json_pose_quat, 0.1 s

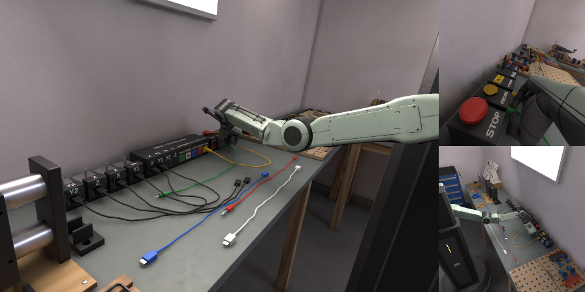R -237 -770 21, -8 -31 -95, -100 5 7, 0, tips 18 44 127, 25 68 130, 8 54 76, -13 52 68. Base. Camera 753 -140 425, -79 -52 -33, -57 81 9
{"arm": {"position": [-0.237, -0.770, 0.021], "rotation": [0.139, 0.684, -0.711, 0.085], "gripper": 0.000, "thumb": [0.018, 0.044, 0.127], "index": [0.025, 0.068, 0.130], "middle": [0.008, 0.054, 0.076], "ring": [-0.013, 0.052, 0.068]}, "base": [0.000, 0.000, 0.000]}

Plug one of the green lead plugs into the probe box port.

{"arm": {"position": [-0.237, -0.768, 0.021], "rotation": [0.134, 0.692, -0.704, 0.082], "thumb": [0.026, 0.067, 0.113], "index": [0.030, 0.045, 0.115]}}
